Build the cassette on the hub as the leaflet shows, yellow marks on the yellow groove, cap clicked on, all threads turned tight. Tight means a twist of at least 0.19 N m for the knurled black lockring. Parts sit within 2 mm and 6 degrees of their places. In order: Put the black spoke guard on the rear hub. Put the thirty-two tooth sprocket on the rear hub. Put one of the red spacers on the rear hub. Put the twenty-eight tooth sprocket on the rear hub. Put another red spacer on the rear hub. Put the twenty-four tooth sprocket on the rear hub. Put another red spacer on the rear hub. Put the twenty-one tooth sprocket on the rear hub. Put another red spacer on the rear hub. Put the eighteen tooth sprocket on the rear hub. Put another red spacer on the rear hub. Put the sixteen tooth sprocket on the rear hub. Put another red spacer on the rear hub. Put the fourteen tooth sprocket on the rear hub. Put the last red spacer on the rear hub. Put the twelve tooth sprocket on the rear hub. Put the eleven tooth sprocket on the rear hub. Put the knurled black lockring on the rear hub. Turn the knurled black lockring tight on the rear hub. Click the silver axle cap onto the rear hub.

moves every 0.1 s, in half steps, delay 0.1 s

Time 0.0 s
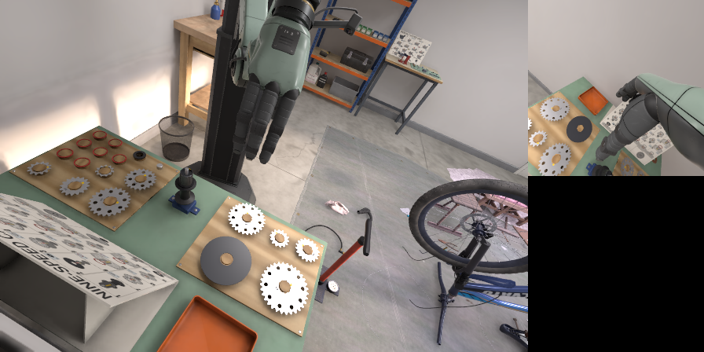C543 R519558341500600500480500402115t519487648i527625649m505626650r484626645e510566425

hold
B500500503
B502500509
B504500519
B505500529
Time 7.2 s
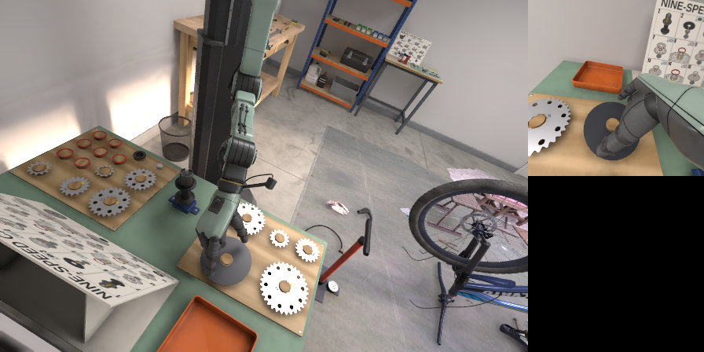C543 R517646327535590474439500421077t519491648i520621650m508552590r486549580e511595454

hold
R500502500
R500514500498500499500
R501524502
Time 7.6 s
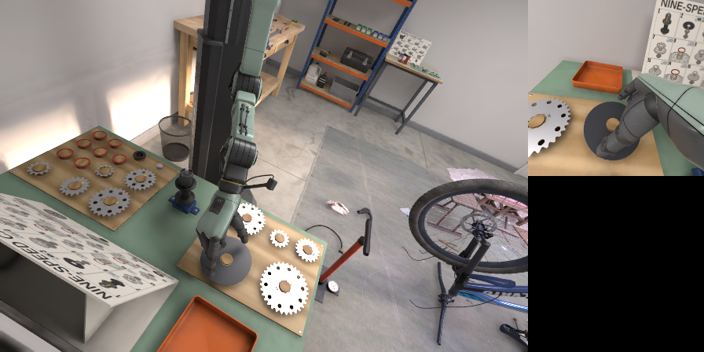C543 R517647327534590473439500421077t519491648i520621650m508552590r486549580e511595454

R501526502
R500520500
R500510500
hold
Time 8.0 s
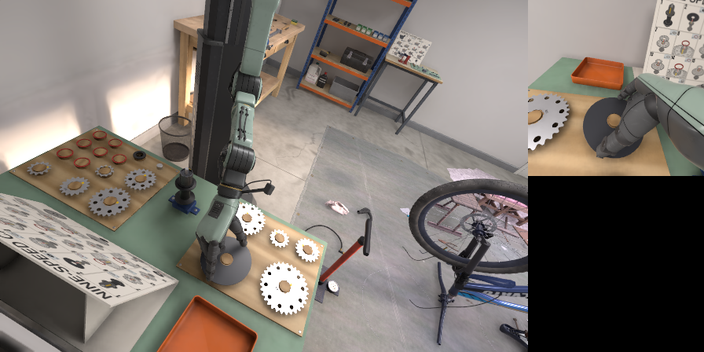C543 R517651327535590473439500421078t520490648i520621650m508552590r486549580e511595454

Ri499501500
hold
Rt499503500i499497500
Rt499507500i500495500
hold
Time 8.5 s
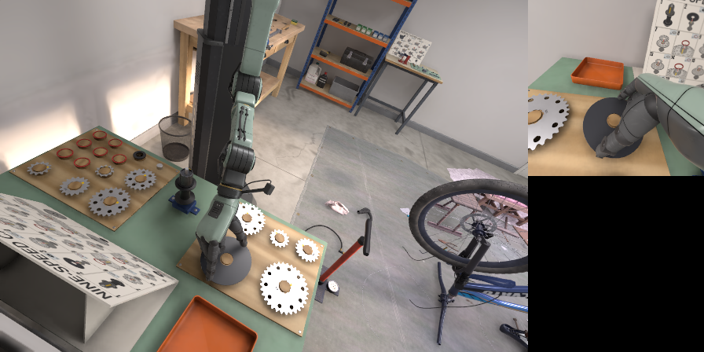C543 R517651327535590473439500421077t520490648i520620650m508552590r486549580e511595454

Rt499506500i500500499
Rt499502501
hold
Rt499507501i499505499m500500499r500500499
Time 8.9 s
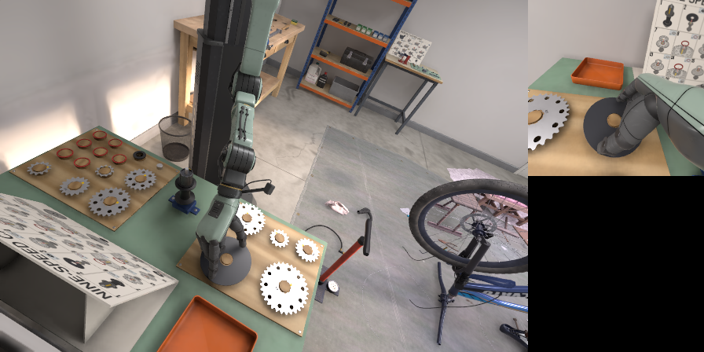C543 R517651327535590472439499421069t520495648i520613652m508552590r486549580e511595455

Rt500511501i500501500m500500496r500500496
Rt500511501i499500500
R500506500m500500496r500500496
Rt499509501m500500496r500500497
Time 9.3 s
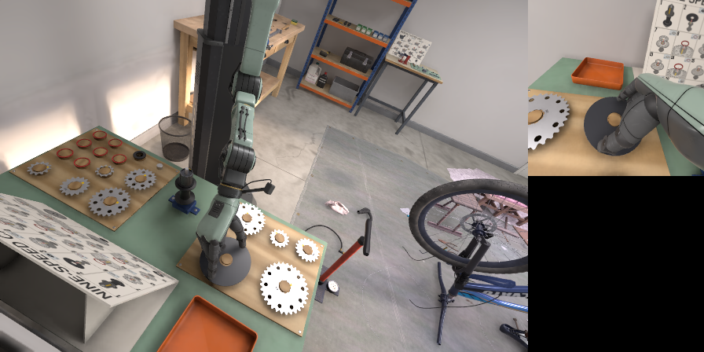C543 R517651327535590472439499421067t520498649i520616651m508552586r486549576e511595455

Rm500500496r500500497
Rm500500496r500500497
Rm500500496r500501497
hold
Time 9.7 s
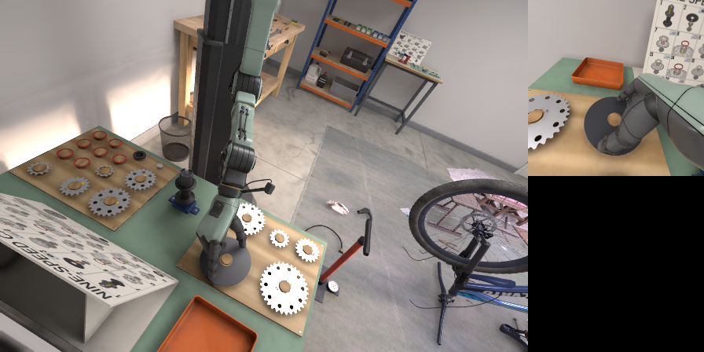C543 R517651327535590472439499421067t520498649i520616651m508553581r487549572e511595455

R501502498500500500500m500500497r500501497
Rm500501497r500501497
R499502498
Rm500501498r500501498
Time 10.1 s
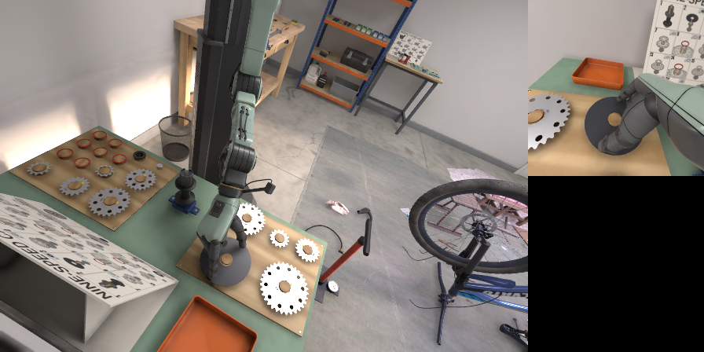C543 R517651327535590472439499421067t520498649i519615651m508553578r486550569e512595455

Rr500501499
Rt500505501i500501500m500500501r500500501
Rt500497501i500505499m500499507r500499506
Rt500490499i500509497m500499510r500497509
Rt500489498i500510497m500501509r500499507
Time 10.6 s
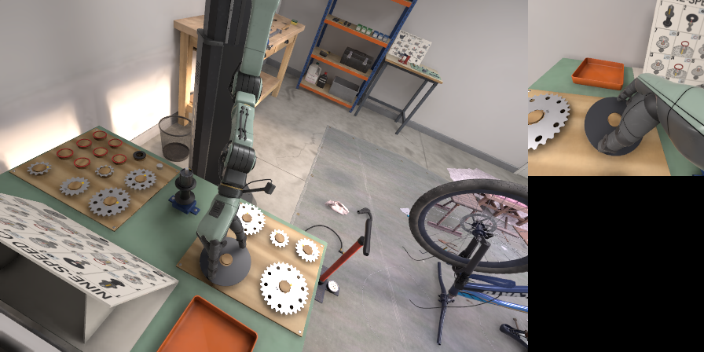C543 R517651327535590472439499421069t520497650i520617651m508553580r487550571e511595455

Rt499490497i500508497m500500507r500499506
Rt499493498i500505499r500500504
Ri500501500
Rt499500500i500499501
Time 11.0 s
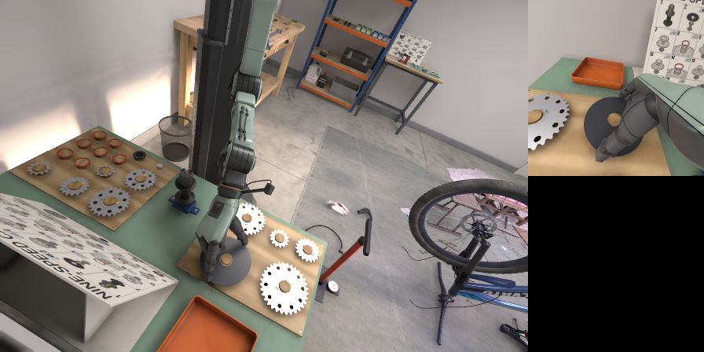C543 R517651327535590472439499421087t519484646i519627647m508553589r487549579e511595455

Rt500503501
hold
hold
R500492500t500502501i500498501
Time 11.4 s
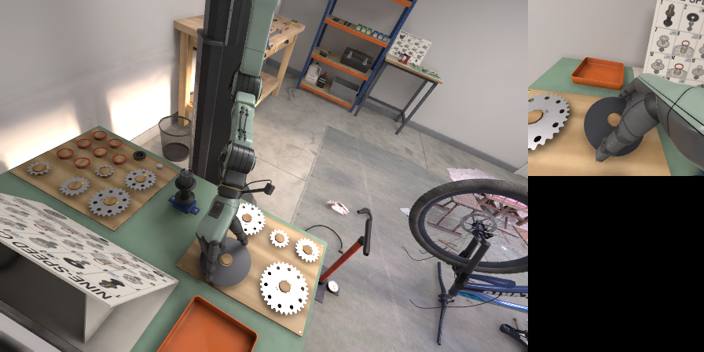C543 R517651327535590472439499421083t519486647i520624649m508553589r486549580e511595455

R498484499502500499500t500501500i500499500
R498480499t500510503i500490503m500500499r500500499
R498480499502500501500t500503501i500499500m500500501r500499500
R500488500i500501500
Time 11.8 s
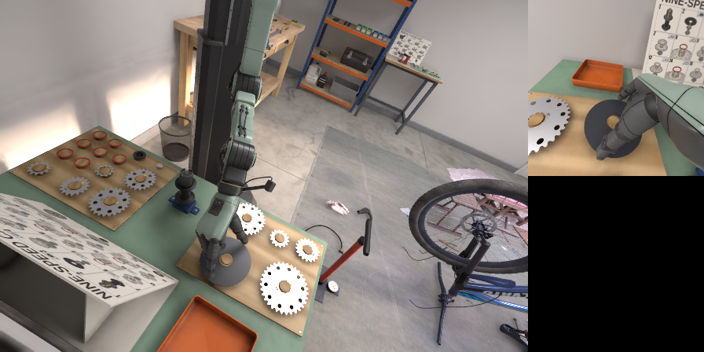C543 R517648327535590473439500421075t519491649i520619650m508553589r486549579e511595454

Rm500500501r500500501
hold
hold
R498512499
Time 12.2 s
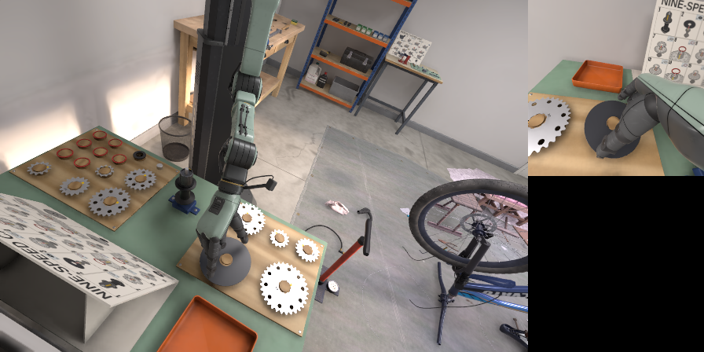C543 R517647327535590474439501421078t519490648i520621650m508553590r486549580e511595454

R498524499
R499524498498502499500
R501516498
R500508500
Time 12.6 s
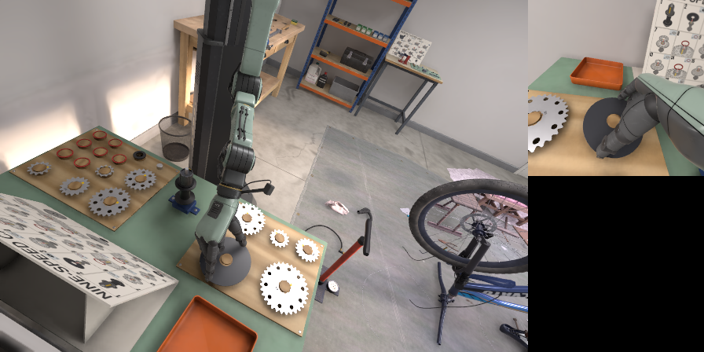C543 R517651326535590473438500421078t519490648i520621650m508553590r486549580e511595454

hold
Rt500501500
hold
Rt499503500i499499500
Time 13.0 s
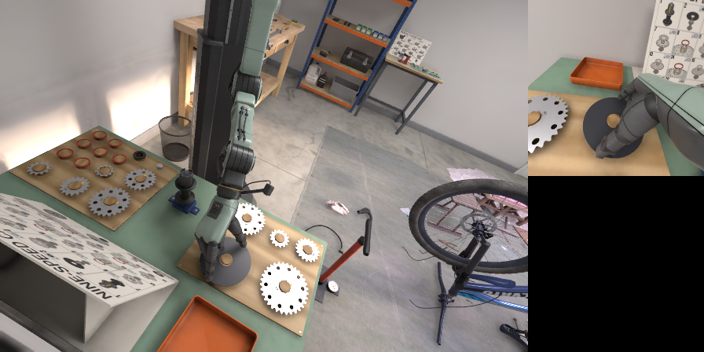C543 R516651326535590473438500421078t520490648i520621650m508553590r486549580e511595454

Rt499506500i499495500
Rt499507500
Rt499507501i500498500
Rt499502501
